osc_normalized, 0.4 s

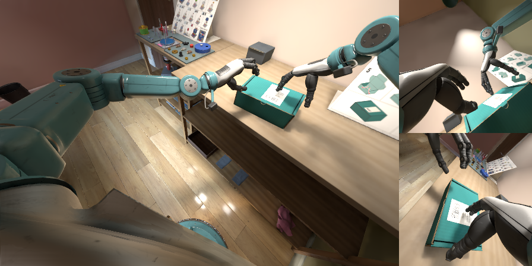R 685 -122 915, -6 -8 -100, 64 77 -10, 96, tips 15 -12 123, 21 106 124, 3 107 126. L 653 39 952, 56 -63 -53, -46 30 -84, 44, tips 15 -17 125, 21 -77 125, 4 -77 125. Base. Camera 188 29 1229, 53 24 -81, 40 -92 0

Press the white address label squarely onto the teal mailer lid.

[-0.182, 0.054, -0.054, 0.000, 0.000, 0.000, -1.00, 0.000, 0.000, 0.000, 0.000, 0.000, 0.000, 0.007, -0.006, -0.007, 0.042, 0.379, 0.133, 0.255, 0.010, -0.063, 0.07, 0.000, 0.000, 0.000, 0.000, 0.000, 0.000, 0.000, 0.000, 0.000, 0.000, 0.000, 0.000]
